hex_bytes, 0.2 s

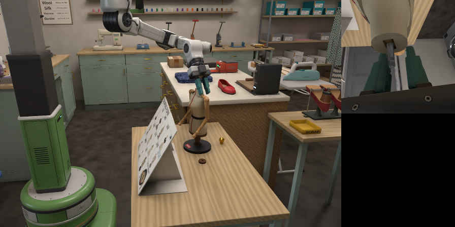R 153 339 1184, 22 82 -53, 92 0 39, 25. Base. Camera 654, 0 35 94, 100 1 0

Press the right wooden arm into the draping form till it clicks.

80080080080080080095C800800800
